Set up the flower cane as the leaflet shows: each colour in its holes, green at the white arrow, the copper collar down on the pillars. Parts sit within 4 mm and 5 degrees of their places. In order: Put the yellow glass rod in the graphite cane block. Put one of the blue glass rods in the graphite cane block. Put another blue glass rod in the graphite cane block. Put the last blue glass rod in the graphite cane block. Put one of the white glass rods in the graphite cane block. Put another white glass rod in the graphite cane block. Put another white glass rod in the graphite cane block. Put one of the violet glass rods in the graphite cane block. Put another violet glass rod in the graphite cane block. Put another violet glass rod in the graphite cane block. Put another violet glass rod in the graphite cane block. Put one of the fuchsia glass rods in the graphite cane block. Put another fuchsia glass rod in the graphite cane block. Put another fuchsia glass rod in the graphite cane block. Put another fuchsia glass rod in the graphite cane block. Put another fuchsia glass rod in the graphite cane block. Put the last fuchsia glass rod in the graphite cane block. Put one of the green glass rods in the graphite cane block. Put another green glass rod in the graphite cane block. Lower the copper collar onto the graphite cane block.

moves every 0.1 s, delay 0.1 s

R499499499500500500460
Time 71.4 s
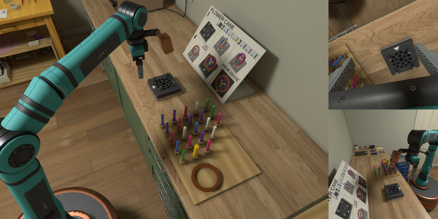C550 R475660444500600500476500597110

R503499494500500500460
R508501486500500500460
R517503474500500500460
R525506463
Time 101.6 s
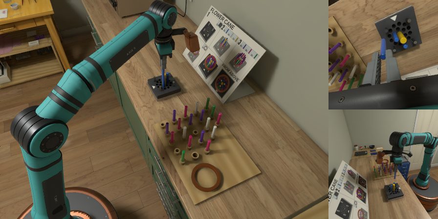C550 R501662451501600500476500597011

R492500538
R494499524
hold
hold
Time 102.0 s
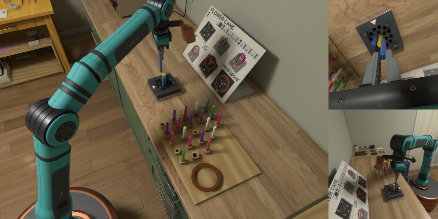C550 R498662465500600500476500597011

R499498499
hold
hold
R500510498
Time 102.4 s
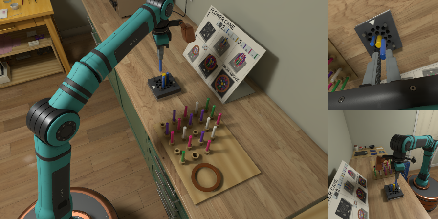C550 R498662465500600500476500597011

R500521498
R500534498
R499538499
R499533498
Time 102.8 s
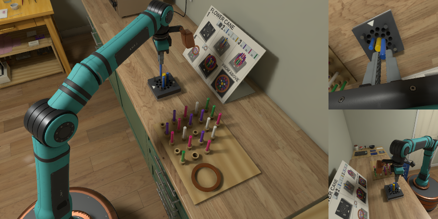C550 R498671465500600500476500597011

R499524499
R499515498
R499511499
R499511499
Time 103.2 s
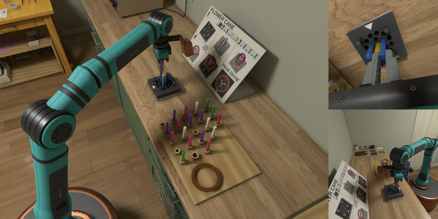C550 R498680465500600500476500597011

R499511499
R499508499
hold
hold
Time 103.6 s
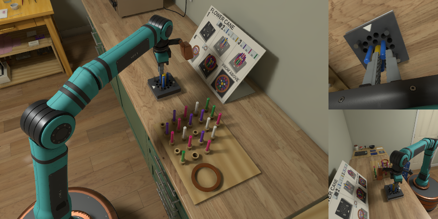C550 R498684465500600500476500597011

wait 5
R500498498500500500517
hold
hold
R499498499
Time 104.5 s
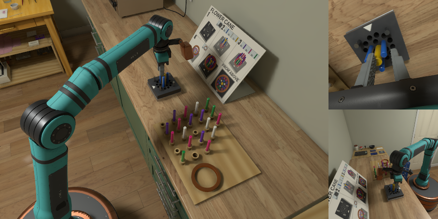C550 R498684465500600500476500597028

R499496499
R500492497
R507490491
R516489480
R526492469
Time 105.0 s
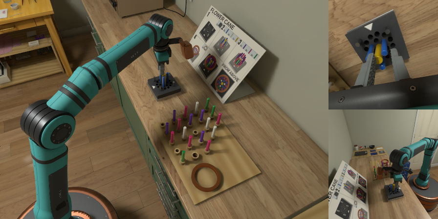C550 R499682464500600500476500597028

R533494460
R537497455
R538498453
R539499453
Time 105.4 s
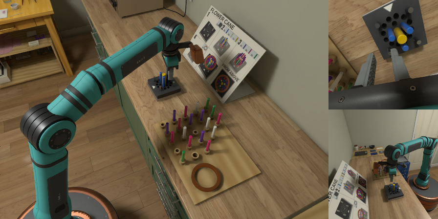C550 R510680452500600500476500597028

R539499454
R539500454
R538500454
R535503456
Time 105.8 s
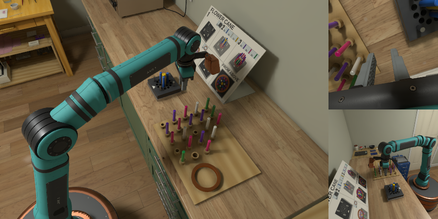C550 R524681436500600500476500597028

R531508462
R523513472
R514517483
R506514491
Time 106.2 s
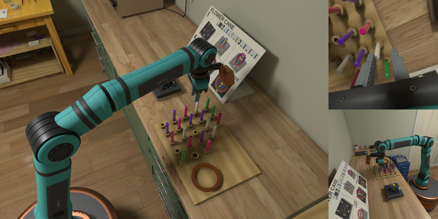C550 R535683423500600500476500597028

R502508496
hold
hold
hold
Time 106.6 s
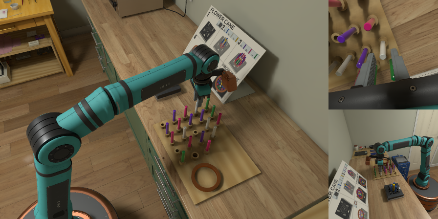C550 R538687420500600500476500597028

R499499499500500500472
hold
hold
hold
R499497499
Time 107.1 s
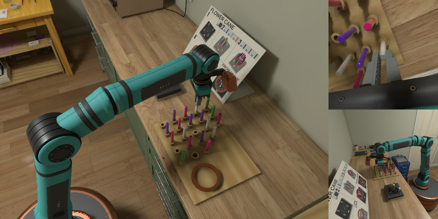C550 R538688420500600500476500597011

R499491499
R499481499
R499465498
R498452499
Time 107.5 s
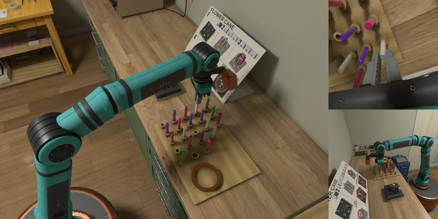C550 R538684420500600500476500597011

R493443505
R485443513
R473455526
R461471537
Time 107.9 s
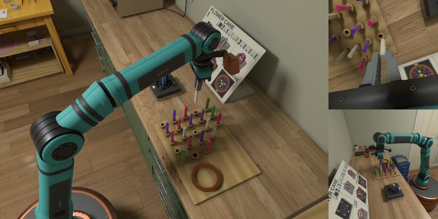C550 R535665423500600500476500597011

R454488544
R452497547
R452501547
R452502547
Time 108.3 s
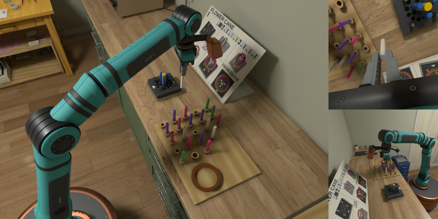C550 R519660439500600499476501597011

R453502545
R455502543
R464501535
R473500525
